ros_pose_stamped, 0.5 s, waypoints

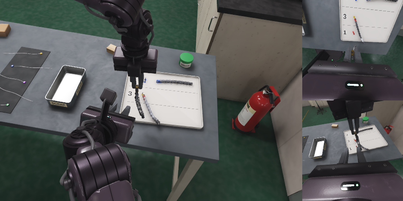R 468 118 198, 56 63 -53, 75 -67 0, 25. L 552 192 182, 6 -3 -100, 84 -54 7, 9. Camera 351 -202 688, 33 51 -80, 89 -45 8
right_pose: {position: {x: 0.4685, y: 0.1178, z: 0.1980}, orientation: {x: -0.799, y: -0.358, z: -0.441, w: 0.198}}
right_gripper: {position: 0.0252}
left_pose: {position: {x: 0.5524, y: 0.1921, z: 0.1818}, orientation: {x: 0.877, y: 0.480, z: 0.021, w: 0.029}}
left_gripper: {position: 0.0086}

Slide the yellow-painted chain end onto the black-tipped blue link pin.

right_pose: {position: {x: 0.4684, y: 0.1172, z: 0.1982}, orientation: {x: -0.799, y: -0.358, z: -0.441, w: 0.198}}
left_pose: {position: {x: 0.5046, y: 0.1587, z: 0.1834}, orientation: {x: 0.913, y: 0.409, z: -0.001, w: 0.000}}
left_gripper: {position: 0.0000}
